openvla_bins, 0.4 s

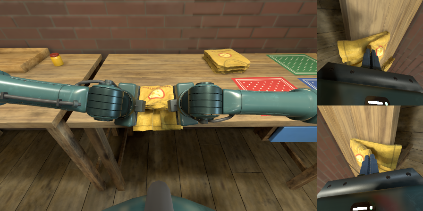R 57 1 486, -16 4 99, 11 99 -2, 4. L -67 2 482, 17 4 98, 11 -99 2, 4. Base. Head 0 42. Camera 1202, 0 -74 -67

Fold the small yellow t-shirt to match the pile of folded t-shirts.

128 145 129 138 129 129 3 128 145 130 138 125 128 4 128 128 128 128 128
